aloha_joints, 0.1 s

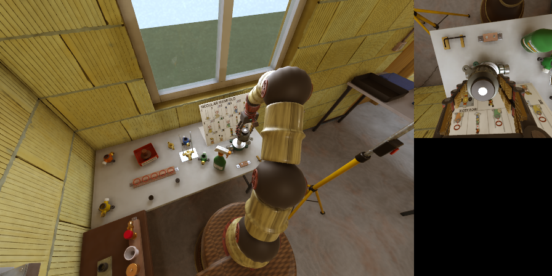R joints 31 24 24 89 0 43 -25, 552 -313 169, 1 -1 -100, 10 100 -1, 74. Torso joints 261. Base. Camera 49 158 945, 57 -23 -79, -38 -93 0
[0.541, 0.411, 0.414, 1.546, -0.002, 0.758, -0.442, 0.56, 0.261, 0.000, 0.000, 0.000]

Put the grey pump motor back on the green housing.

[0.518, 0.408, 0.422, 1.556, -0.002, 0.745, -0.332, 0.49, 0.261, 0.000, 0.000, 0.000]
